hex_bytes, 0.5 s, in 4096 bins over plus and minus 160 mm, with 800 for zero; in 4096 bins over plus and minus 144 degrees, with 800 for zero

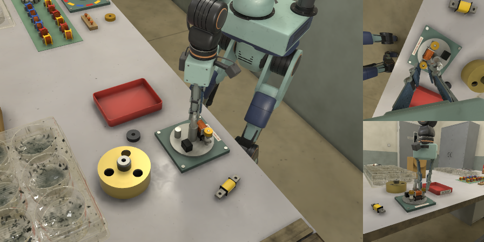R 74 666 705, -1 100 0, -27 0 -96, 22. Base. Camera 755, 4 71 70, 100 -5 0

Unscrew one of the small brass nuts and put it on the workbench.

8028067F7800804487E8B800800800
